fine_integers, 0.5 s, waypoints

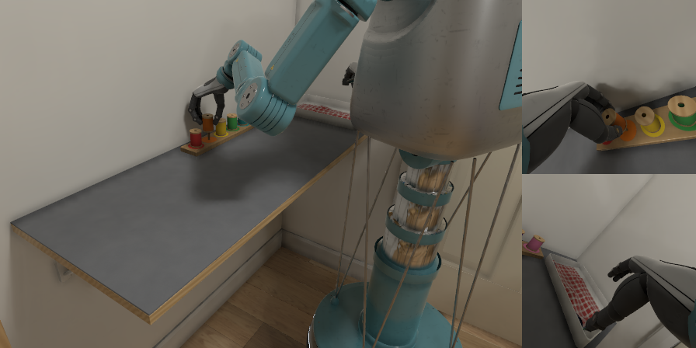R 381 -63 136, 46 -22 -86, 78 -36 51, 90, tips 16 -5 125, 21 99 125, 4 100 125. L 470 380 77, 9 -1 -100, -65 -76 -5, 26, tips 15 -26 124, 21 -68 125, 4 -67 126. Base. Camera -520 757 461, 77 -43 -47, -48 -88 3
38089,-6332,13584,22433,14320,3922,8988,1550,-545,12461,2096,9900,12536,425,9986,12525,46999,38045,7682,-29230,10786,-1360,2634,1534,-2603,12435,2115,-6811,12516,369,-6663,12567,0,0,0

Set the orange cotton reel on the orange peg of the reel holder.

38117,-6323,13588,22434,14319,3928,9051,1549,-565,12456,2095,9983,12572,423,9971,12525,46991,38036,5413,-29227,10795,-1374,1180,1543,-3325,12295,2137,-6416,12468,469,-6262,12367,-3,-2,3
